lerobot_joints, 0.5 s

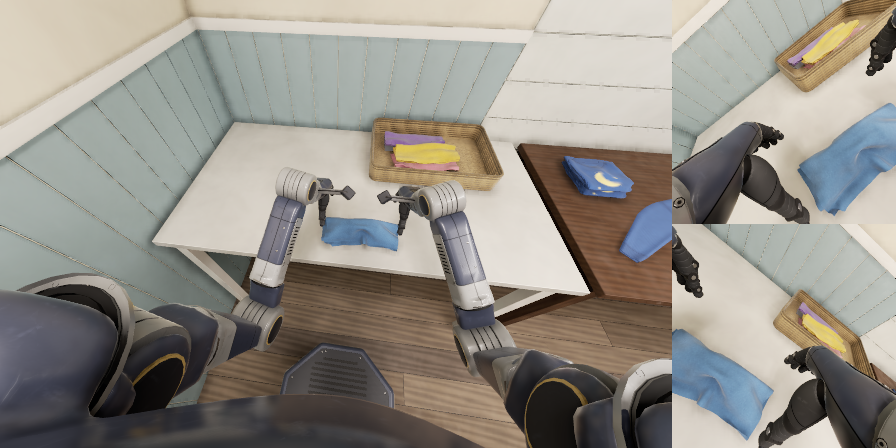R joints 22 29 -41 100 9 -84 22, 535 -121 128, 2 5 -100, 100 5 2, 96, tips 15 -12 123, 21 106 124, 4 106 126, -13 106 121, -28 104 102. L joints -11 24 -2 100 -3 -85 11, 534 100 128, 2 -7 -100, -100 4 -3, 96, tips 15 12 123, 21 -106 124, 4 -106 125, -12 -107 122, -27 -101 104. Torso joints 612. Base. Head 8 55. Camera 105 10 662, 57 8 -82, 14 -99 0
{"right_j1.pos": 21.8, "right_j2.pos": 28.8, "right_j3.pos": -40.9, "right_j4.pos": 100.2, "right_j5.pos": 9.2, "right_j6.pos": -84.2, "right_j7.pos": 22.0, "right_grip.pos": 100, "right_thumb_x.pos": 14.9, "right_thumb_y.pos": -11.8, "right_thumb_z.pos": 123.1, "right_index_x.pos": 21.2, "right_index_y.pos": 105.6, "right_index_z.pos": 124.3, "right_middle_x.pos": 3.6, "right_middle_y.pos": 105.9, "right_middle_z.pos": 125.7, "right_ring_x.pos": -12.8, "right_ring_y.pos": 106.1, "right_ring_z.pos": 121.4, "right_little_x.pos": -27.9, "right_little_y.pos": 104.2, "right_little_z.pos": 102.3, "left_j1.pos": -10.8, "left_j2.pos": 24.0, "left_j3.pos": -2.4, "left_j4.pos": 99.6, "left_j5.pos": -2.8, "left_j6.pos": -84.9, "left_j7.pos": 11.5, "left_grip.pos": 100, "left_thumb_x.pos": 15.0, "left_thumb_y.pos": 11.9, "left_thumb_z.pos": 123.1, "left_index_x.pos": 21.5, "left_index_y.pos": -105.8, "left_index_z.pos": 124.2, "left_middle_x.pos": 3.7, "left_middle_y.pos": -105.9, "left_middle_z.pos": 125.5, "left_ring_x.pos": -12.5, "left_ring_y.pos": -106.5, "left_ring_z.pos": 121.9, "left_little_x.pos": -27.2, "left_little_y.pos": -100.9, "left_little_z.pos": 104.1, "t1.pos": 611.7, "forward.pos": 0.0, "left.pos": 0.0, "turn_left.pos": 0.0, "pan.pos": 7.9, "tilt.pos": 54.9}

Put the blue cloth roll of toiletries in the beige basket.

{"right_j1.pos": 22.2, "right_j2.pos": 25.4, "right_j3.pos": -41.4, "right_j4.pos": 96.8, "right_j5.pos": 7.2, "right_j6.pos": -79.5, "right_j7.pos": 21.4, "right_grip.pos": 100, "right_thumb_x.pos": 15.0, "right_thumb_y.pos": -12.3, "right_thumb_z.pos": 123.0, "right_index_x.pos": 21.1, "right_index_y.pos": 105.3, "right_index_z.pos": 124.5, "right_middle_x.pos": 3.6, "right_middle_y.pos": 106.2, "right_middle_z.pos": 125.7, "right_ring_x.pos": -12.7, "right_ring_y.pos": 106.1, "right_ring_z.pos": 121.9, "right_little_x.pos": -27.8, "right_little_y.pos": 105.0, "right_little_z.pos": 102.2, "left_j1.pos": -11.9, "left_j2.pos": 21.0, "left_j3.pos": -2.9, "left_j4.pos": 96.3, "left_j5.pos": -3.9, "left_j6.pos": -80.1, "left_j7.pos": 13.8, "left_grip.pos": 100, "left_thumb_x.pos": 15.0, "left_thumb_y.pos": 12.3, "left_thumb_z.pos": 123.4, "left_index_x.pos": 21.4, "left_index_y.pos": -105.5, "left_index_z.pos": 124.8, "left_middle_x.pos": 3.8, "left_middle_y.pos": -105.4, "left_middle_z.pos": 125.2, "left_ring_x.pos": -12.4, "left_ring_y.pos": -106.8, "left_ring_z.pos": 121.9, "left_little_x.pos": -28.2, "left_little_y.pos": -104.4, "left_little_z.pos": 102.4, "t1.pos": 611.7, "forward.pos": 0.1, "left.pos": -0.2, "turn_left.pos": 0.0, "pan.pos": 8.0, "tilt.pos": 54.8}
